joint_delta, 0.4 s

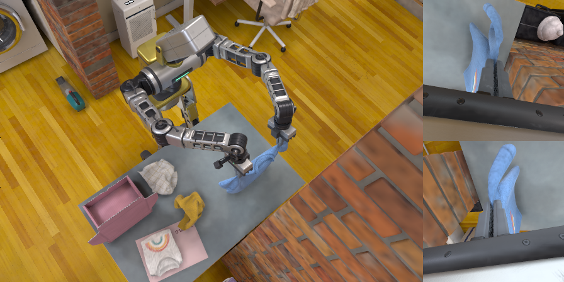R joints 110 11 -88 46 91 -95 -53, 614 -111 306, 26 -1 -96, -96 3 -26, 3. L joints 110 11 -90 44 93 -94 -59, 621 121 307, 26 -1 -96, 96 -2 26, 3. Torso joints 426. Base. Camera 803 -556 1546, -27 33 -90, 65 76 8

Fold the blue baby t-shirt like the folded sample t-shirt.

R500501500502499501501498 L500501500502499501501498 B500500500
